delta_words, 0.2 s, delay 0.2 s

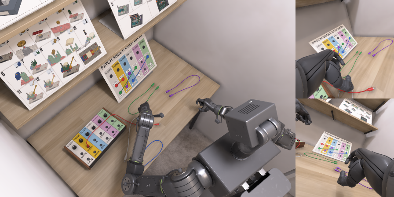R 376 1260 698, -65 74 20, -45 -58 68, 13, tips 14 22 90, 14 57 92, 5 36 62, -9 34 55, -18 32 50. L 77 1176 613, 31 93 22, 37 10 -92, 22, tips 14 -13 91, 14 -58 91, 6 -37 62, -8 -34 56, -18 -33 50. Base. Camera 2187, 5 86 51, 100 -6 0

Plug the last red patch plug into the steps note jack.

R right 0 tipaway 0 open 1i500500500m500500500r500500500l500500500 L right 24 down 121 near 15 tipnear 5 cw 9 tipright 1 close 5t500494499i500501500m500500500r500500500l500500500 B500500500
